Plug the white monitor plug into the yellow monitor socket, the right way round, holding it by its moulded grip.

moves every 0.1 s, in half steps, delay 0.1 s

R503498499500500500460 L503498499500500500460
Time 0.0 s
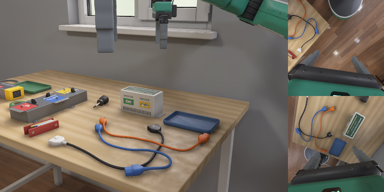C517 R515528477500600500494500600110e599501509 L490513354500600500507500400110e539472276

R490506492500504500460 L505502504504492495460
R468518483501510503460e471492492 L507506511507480485460
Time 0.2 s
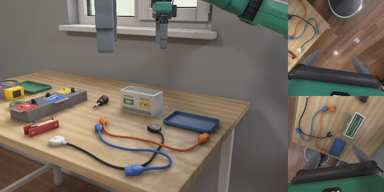C517 R515529477500600500494500600100e599501509 L490513354500600500508500400100e539472276

R444530473501512503472e452488486 L508512520510472478460
R427544465499514502500 L508518526512470477468
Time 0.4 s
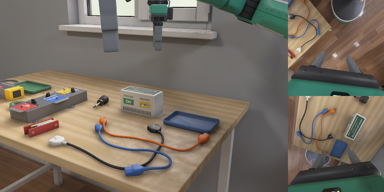C517 R511531475499600501499499600062e596500508 L490514356506600503516502401060e538474277

R418548460499514502500 L511520531512470477500
R417548457501514504500 L511518529512470477500
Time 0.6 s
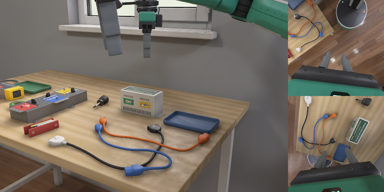C517 R502537471500600500504500600061e590498506 L491516359515599509528505404038e537476278

R417548457501514504500e423490466 L513518532512470477500
R417548459501514504500e418494460 L511518531512470477500
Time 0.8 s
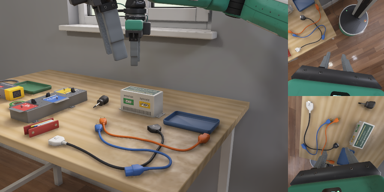C517 R493542466499600501509499600061e583494502 L492518362522596515539506408038e535479280

R414550461501514504500e418490454 L510518533512472477500
R414548461501514504500 L508516532512472477500
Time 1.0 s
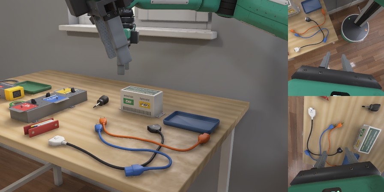C517 R484548462498600501514499599061e574494498 L493520366528593522549506413038e534483281

R415548459501516504500 L508516532512470477500
R417548459501516504500 L509518530512470477500
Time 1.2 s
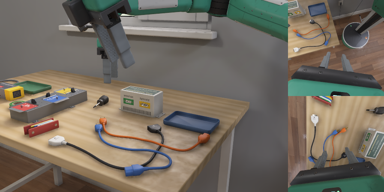C517 R474553458497600501519499598061e566493493 L493522370533590529559505419038e532486281

R417548459501514504500e420510435 L509516530512470477500
R416548461501514504500e420512429 L508514532512470477500
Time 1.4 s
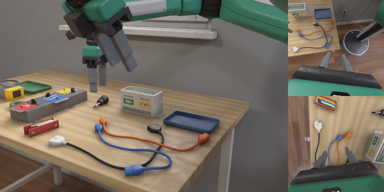C517 R465559454496600502525499597061e557494487 L494524373537585537567502426038e531489281

R416550461501514504500 L508516532512470477500
R418554462501514504500 L506516532512470477500
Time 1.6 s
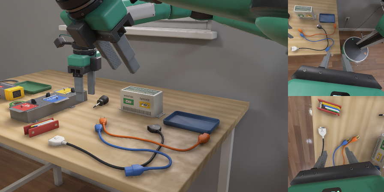C517 R456564450496600502530499595061e549495480 L494526377540580545575499434038e530493280

R425558466503514505500 L506516532512470477500
R436560470503514505500 L504514533512470477500
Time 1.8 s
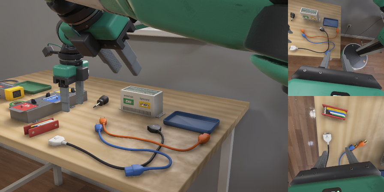C517 R447571446495600502535500594061e541499472 L495528381541574553582495443038e530496279

R449552477501514504500 L504514533512470477500e496526492
R463542483501514504500 L504514533510470476500e496530494
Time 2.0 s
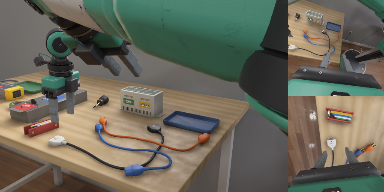C517 R441578443494600503539499592061e535503465 L495530385541568560587490452038e529500278

R478524490501512504500 L505510523508478484500e495528496
R493506496 L506504508504490493500e496516501
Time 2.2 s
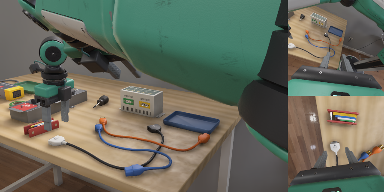C517 R437582441493600503544500590061e532507460 L495532388540563567591483461038e529502277

hold
hold
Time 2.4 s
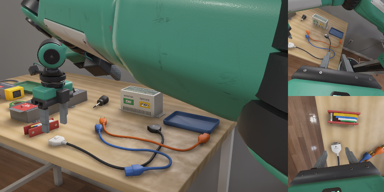C517 R436583441493600503545500589061e531508459 L495532389540561568591482463038e528504276

hold
L501498498
hold
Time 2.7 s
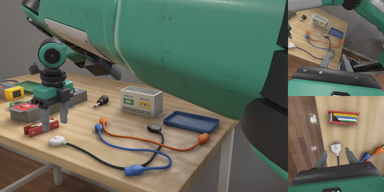C517 R437583441493600504545500589061e531508459 L495532389540561568591483463038e528504276

hold
hold
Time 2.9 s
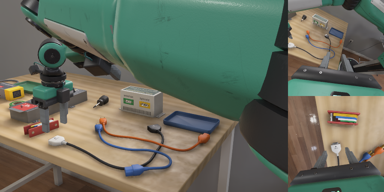C517 R436583441492600504545500589061e531508459 L495532389539561568591483463038e528504276

R505494497 L506496496
hold
R505494497 L505496497
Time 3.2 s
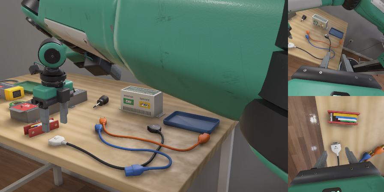C517 R437583441492600504545500589061e531508459 L495532389540561568591483463038e528504276

hold
hold
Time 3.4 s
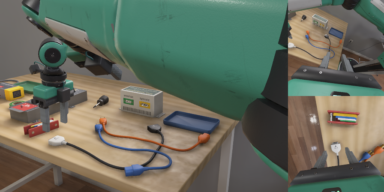C517 R437582441492600504545500589061e531508459 L495532389539561568591483463038e529503275

R501512498 L502502507505488491500
R501528498 L502506518509476480500
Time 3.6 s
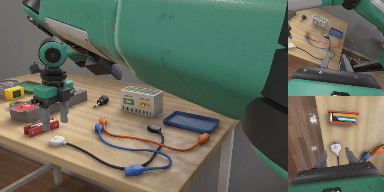C517 R437582441492600504545500589061e531508459 L495532389539561569591482464038e529503275

R501544498 L501512523512470477500
R501550498e489528482 L501514530512470477500
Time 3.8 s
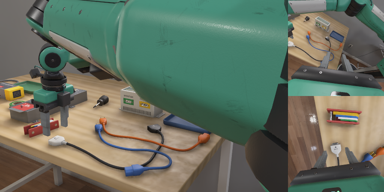C517 R437587441493600504545500589061e531510459 L495533391537555575593476472038e528506274

R503544499 L502516532512470477500
R501526498 L502514530510472478500
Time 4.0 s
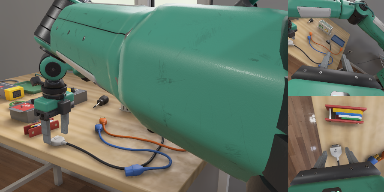C517 R436593441493600504545500589061e530512458 L495535395533548581593469481038e528509272

R503512499 L502508518507482485500
hold
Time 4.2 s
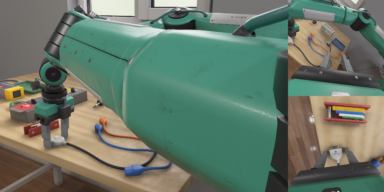C517 R436595441493600504545500589061e529514457 L495536398528543586592462489038e528512271

hold
R503496499502500501460
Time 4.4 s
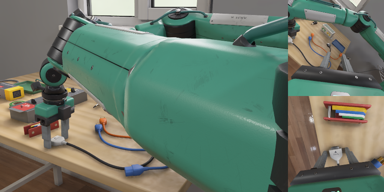C517 R436595441493600504545500589061e529514457 L495537398528542586592461490038e528513271

R503496499502500501460
R503496497500500500460
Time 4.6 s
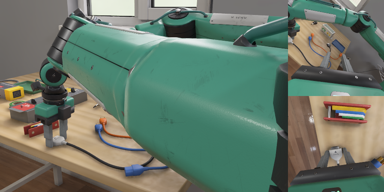C517 R436595441492600504545500589040e529514457 L495537398528542586592461490038e528513271

R503496499500500500490
R503494499500500500490 L502498501500498500500
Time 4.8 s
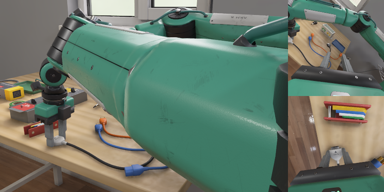C517 R436595441492600504545500589039e529514457 L495537398528542586592461490038e528513271

R503484499500500500490 L500504513505488491500
R503472499 L500512525508476482500
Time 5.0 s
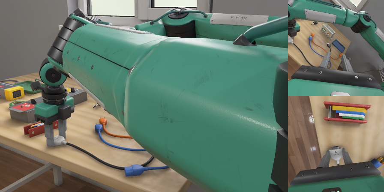C517 R436595441493600504545500589039e529514457 L495537399526542587591461491038e528513271

R503460497497496501500 L498516531512470477500
R506450496496492501500 L496514532512470477500
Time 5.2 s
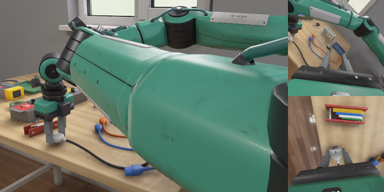C517 R436592441492600504545500589039e530513457 L494538402521537591588453499038e528515271

R509446497496492501500 L494514532512470477500
R511448497496492501500 L492514531512470477500
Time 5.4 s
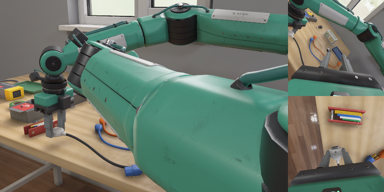C517 R436586441492600501542502591039e531511459 L493540406514531594584446506038e528518271

R514450496494490500500e509478510 L492514531510470476500
R518450496494490500500 L488512530510470478500
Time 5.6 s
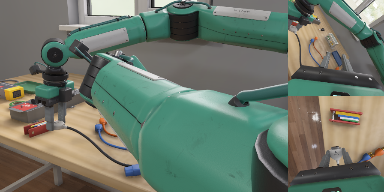C517 R438581440492600500539504592039e532508461 L492542410505526596577438512038e528521272

R523450493494492500500 L488512530511470479500
R529454495494492500500 L486512529512470477500
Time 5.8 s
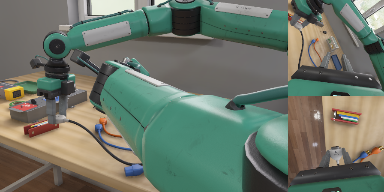C517 R439576440491600497536506593039e534505463 L491544413497522597570431518038e528521273

R531456496494490500500 L484512530512470477500
R535458495494490500500 L482510530512468477500
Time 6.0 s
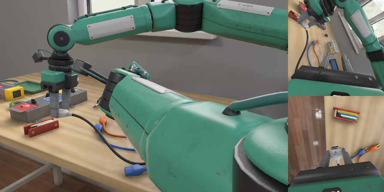C517 R442572440491599494533508594039e536503467 L489545416488519598562424522038e527523275

R538462494494492500500 L482508528510470476500
R540464492496492501500 L480508527510470478500
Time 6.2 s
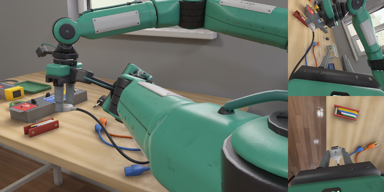C517 R446568439491599492529510595039e539501470 L487547420478516596552418525038e527524278

R540464492496492501500e525484525 L478508527511470479500
R540464492494490500500e524484523 L477508526512468477500
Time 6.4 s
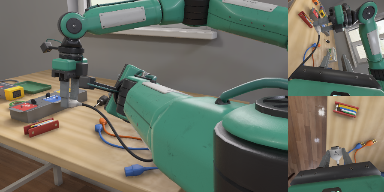C517 R450564439491599490527512596039e543499474 L484547423469515594542414527038e527523282

R542466493494490498500 L475506525512470477500
R542468495494490498500 L473504525510470476500e502510545
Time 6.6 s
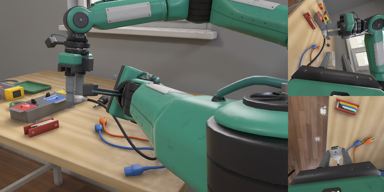C517 R454561438491599487523514596039e546497477 L481549426460513591531409527038e527523286

R540468494494492500500 L474506521510470476500e502512549
R536470493494492500500 L477504518510470478500e503506547
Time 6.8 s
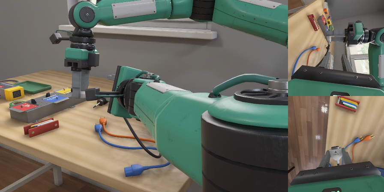C517 R458558438492599485520516597039e549496480 L478549429452514586520406526038e527524291

R530474493494490500500 L483502513511470479500e504506546
R523482495494490498500 L487502508511470479500e504506537
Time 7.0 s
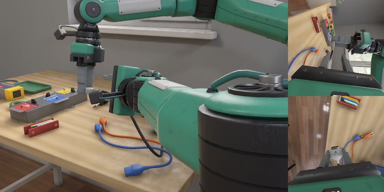C517 R462555438492598483517518597039e552495483 L476550431444515581509403524038e527525296

L492498504507482485500e503504522
R505496497500498500500 L500500500
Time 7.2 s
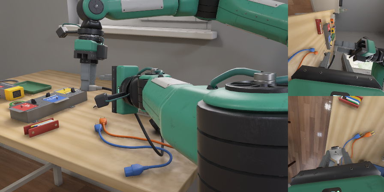C517 R463554438493598481514520597039e554495485 L474550432437516576499402521038e527525299

L499496496500498500500
R503496497
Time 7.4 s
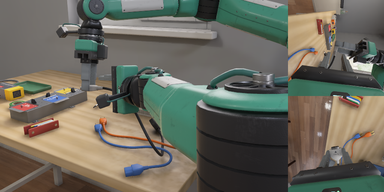C517 R463553437493598481514520597039e554496485 L474551432437517575498402520038e528525300

hold
hold
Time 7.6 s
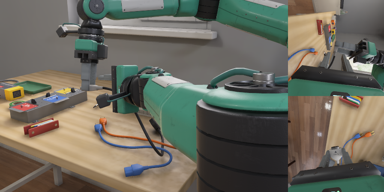C517 R463553437493598481514520597039e554496485 L474550431436517575498402521038e528525300

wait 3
R501498496
hold
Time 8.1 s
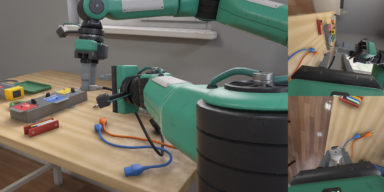C517 R463553437493598481514520597039e554496485 L474550432436517575498402521038e528525300

L501498498
R503498499
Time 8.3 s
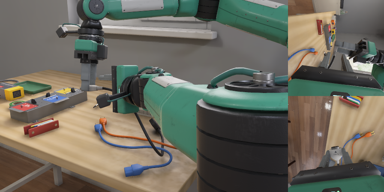C517 R463554437493598481514520597039e554496485 L474550432436517575498402521038e528525300

hold
L497500501
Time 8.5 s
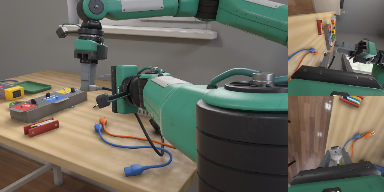C517 R463554437493598481514520597039e554496485 L474551432436517575498402521038e528525300

L491504508
L482506517
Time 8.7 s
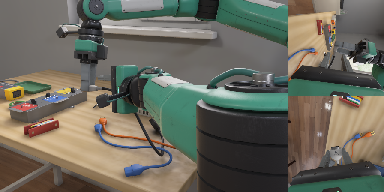C517 R463554437493598481514520597039e554496485 L473551432436517575498402521038e528525301

L476508528
L476506528
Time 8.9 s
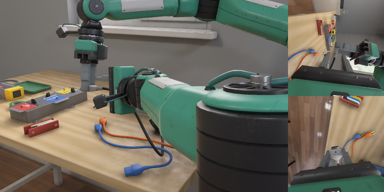C517 R463554437493598481514520597039e554496485 L471552434436517575498402521038e528526303

L484504522
L490500509
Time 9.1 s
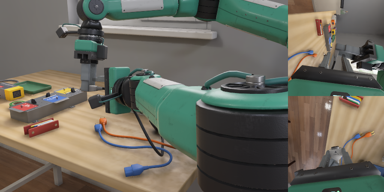C517 R463554437493598481514520597039e554496485 L468553437436517575498402521038e529527307

hold
L501496498
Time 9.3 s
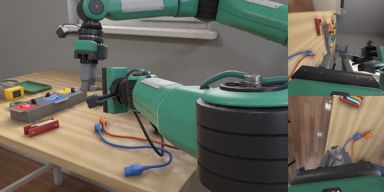C517 R463554437493598481514520597039e554496485 L467553439436517575498402521038e529528309

L503496499501500503462
hold
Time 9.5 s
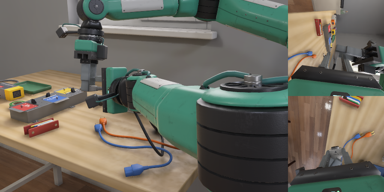C517 R463554437493598481514520597039e554496485 L467553439436517575498402521038e529528310

hold
hold
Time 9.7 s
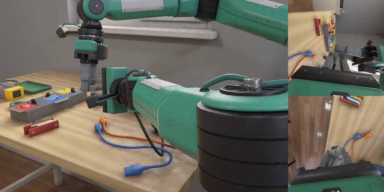C517 R463554437493598481514520597039e554496485 L467553439436516575499402520016e529529310

R503498499500500500523
hold
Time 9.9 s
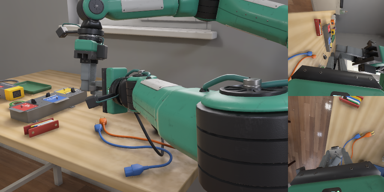C517 R463553437493598481514520597039e554496485 L467553439436516575499402520013e529529310

hold
R503498497
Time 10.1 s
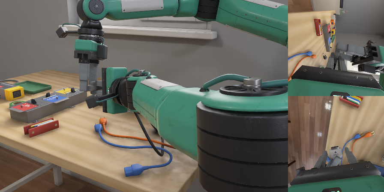C517 R463554437493598481514520597062e554496485 L467553439436516575499402520013e529529310

R505494497
R506476502
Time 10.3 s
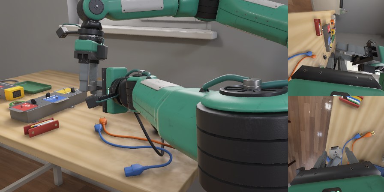C517 R463554437493598481514520597062e554496485 L467553439436516575500402520013e529529310

R504456506500502500500
R506446508501516498500e501478496
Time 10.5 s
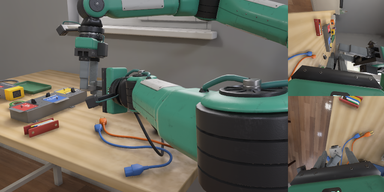C517 R464551438493598481514520597062e554495485 L467553439436516575500402520013e529529309

R508446509502532494500e502472494 L503498497494500504500
R508466507503538492500e502480494 L503498499472506533500
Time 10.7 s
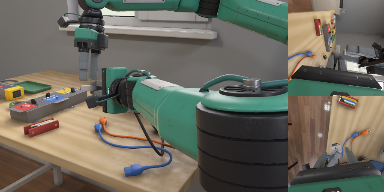C517 R464545439492598481522520596062e555493485 L467553439436516575500402521013e529529309

R507486504504540493500e498490493 L503498499447514563500
R506498502504538493500e496492492 L501496498434516577500
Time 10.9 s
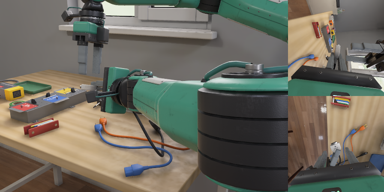C517 R465543440493598483536518592062e556491485 L467553439436516575516407533013e529526310

R506498500502538494500 L503496499433516579500
R506498500502540494500 L503496497433516579500e513440532
